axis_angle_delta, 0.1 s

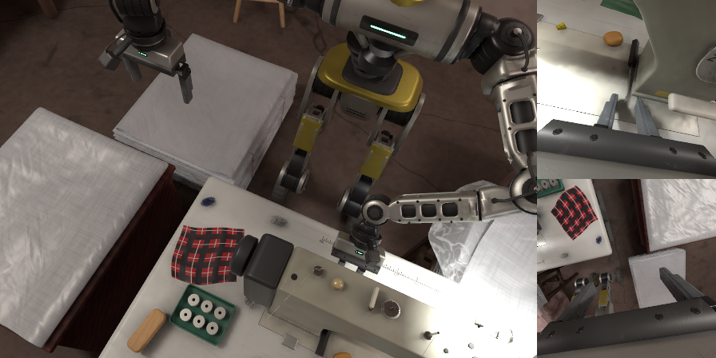R 393 -376 320, 0 0 -100, 0 -100 0, 110. L 527 134 23, 71 2 -71, 2 -100 0, 30. Camera 802 13 926, -45 -15 -88, -41 91 5

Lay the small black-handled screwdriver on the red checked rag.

right position: 0.0 0.0 0.0
left position: 1.0 0.1 -0.7; rotation: -0.69 -0.62 -0.37 0.1
